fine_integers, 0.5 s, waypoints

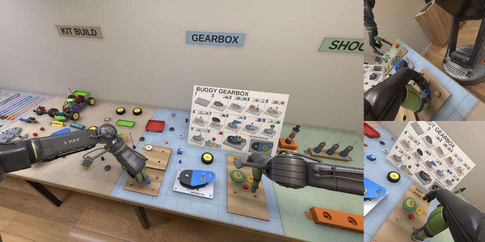R 454 -166 112, -1 -1 -100, 100 0 -1, 86, tips 15 -4 125, 24 96 125, 6 98 125, -10 40 66, -21 39 59. L 399 269 32, 1 -1 -100, 26 97 0, 22, tips 14 -29 124, 24 -65 125, 7 -66 125, -10 -42 60, -22 -40 54. Base. Camera 105 18 628, 74 16 -65, 21 -98 0
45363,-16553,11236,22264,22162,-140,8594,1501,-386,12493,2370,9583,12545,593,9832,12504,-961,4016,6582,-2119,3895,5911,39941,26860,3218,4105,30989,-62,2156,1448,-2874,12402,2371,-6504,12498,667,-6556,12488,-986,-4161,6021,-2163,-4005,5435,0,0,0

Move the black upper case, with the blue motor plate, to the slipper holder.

44709,-4408,11338,22217,22284,-109,8346,1509,-226,12414,2366,9652,12572,589,9621,12561,-1008,4014,6656,-2137,3945,5988,40100,26086,5415,16801,26328,-6,2326,1536,-2834,12428,2369,-6600,12570,666,-6630,12562,-976,-3955,6568,-2072,-3945,5951,-4,-3,-4
